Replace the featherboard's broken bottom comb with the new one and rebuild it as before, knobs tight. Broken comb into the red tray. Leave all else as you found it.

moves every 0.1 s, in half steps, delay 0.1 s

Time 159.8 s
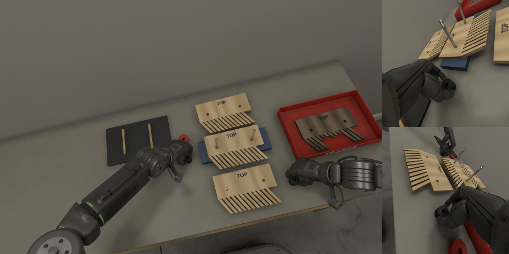C564 R559699294492599491420500560011t513522604i513556605m505537559r492534553l482533548e649632264 L474699316510599494448500414012t513478604i513445605m506463559r492466553l482467548e423623241

Rm500500497r500500498l500500498 Lm500500497r500500498l500500498
hold
Rm500500498r500500498l500500498 Lm500500498r500500498l500500498
hold
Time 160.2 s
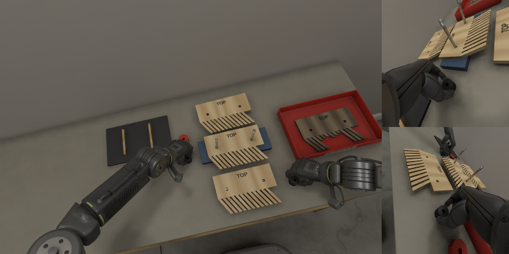C564 R559699294492599491420500560011t513522604i513556605m505537555r492533550l482533545e649632264 L474699315510599494448500414012t513478604i513445605m506463555r492466550l482467545e423623241

Rm500501498r500501498 Lm500499498r500499498l500499498
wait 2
R498494500 L502492498
R494484506 L506484500r500499499l500499500
R482464520 L516464502
R468444536 L528444506
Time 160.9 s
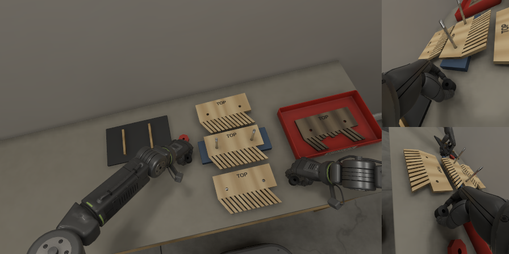C564 R559698294492599491420500560012t513522604i513556605m505538553r492534548l482534544e649632264 L474699316510599494448500414012t513478604i513445605m506462553r492465548l482466543e423623241

R452422554 L542422510
R440408568 L552406514e520450518
R432398578 L560398514
R428394582e432452562 L562396514
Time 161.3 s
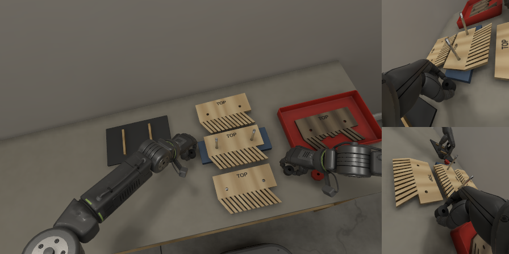C564 R553689302493599490420500560012t513522604i513556605m505538553r492534548l482534544e644629270 L479689317510599494448500414012t513478604i513445605m506462553r492464547l482465543e424618242

R426400584e424454562 L564402514
R424410586e416456560 L566412516
R422436586 L568436516
R426462584 L566462516
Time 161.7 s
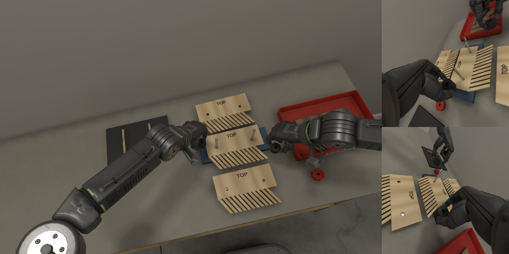C564 R541673315493599490420500560012t513522604i513556605m505538553r492534548l482534544e633622279 L489673320510599494448500414012t513478604i513445605m506462553r492464547l482465543e429609246

R440486568 L554488512
R456500550 L538502508
R476506528 L522506502
hold
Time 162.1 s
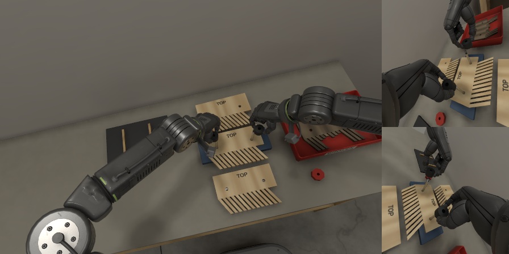C564 R531669327493599490420500560012t513522604i513556605m505538553r492534548l482534544e621620286 L498669323510599493448500414012t513478604i513445605m506462553r492464547l482465543e434607250

hold
L502500498
hold
hold
R500502498 L500500498
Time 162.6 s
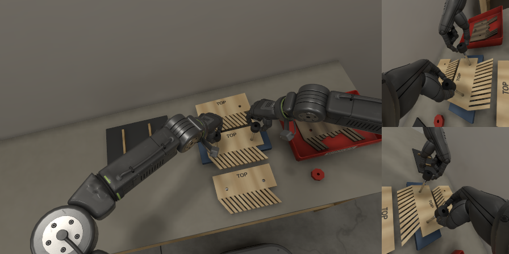C564 R529670329492599491420500560012t513522604i513556605m505538553r492534548l482534544e619621287 L499670323510599494448500414012t513478604i513445605m506462553r492464547l482465543e435607251

R500506498 L500504498
R498510498 L500508498
R498516498 L500514498
R498516498 L500516498
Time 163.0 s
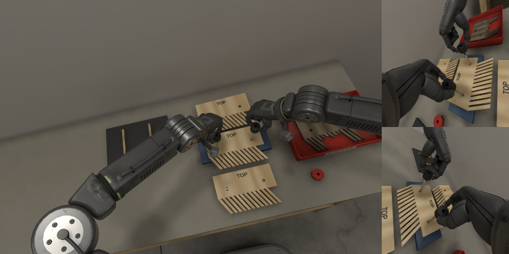C564 R529671329492599491420500560012t513522604i513556605m505538553r492534548l482534544e619621287 L499671323510599494448500414012t513478604i513445605m506462553r492464547l482465543e435607251

R500514498 L500514498
hold
hold
hold
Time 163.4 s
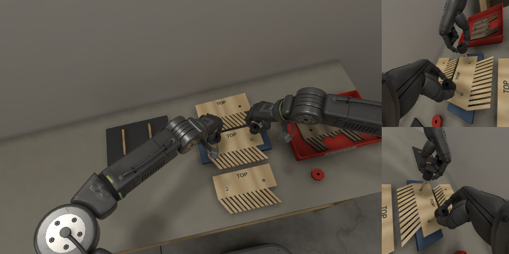C564 R529673329492599491420500560012t513522604i513556605m505538553r492534548l482534544e619622287 L499673323510599494448500414012t513478604i513445605m506462553r492464547l482465543e435609252

hold
R500508496t502514496r500501499l500501499 L502508498e506500506
R500518496 L502518498
R500538496 L502538498
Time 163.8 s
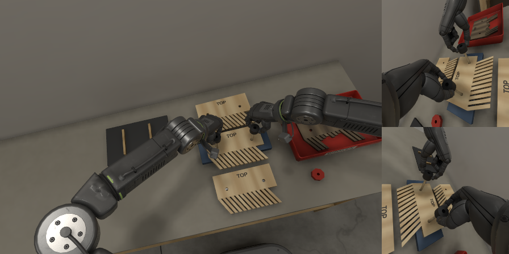C564 R529673329492599491420500560012t513522604i513556605m505538553r492535548l482534543e619622287 L499674323510599494448500414012t513478604i513445605m506462553r492464547l482465543e435609252

R500554498 L500554498
R500566498e490530504 L500568498
R500574500e490528504 L500578498
R500568500e490528504 L500568498e510528514
